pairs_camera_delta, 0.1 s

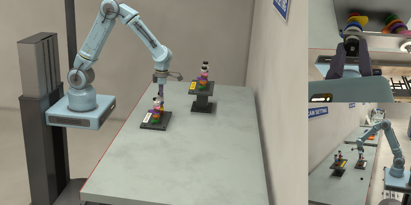R 34 -47 1865, -2 93 37, 9 37 -92, 24. Base. Camera 783, 2 -93 -37

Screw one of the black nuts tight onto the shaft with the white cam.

rotation rx=+0.0 ry=-1.4 rz=-0.6 grip=-8
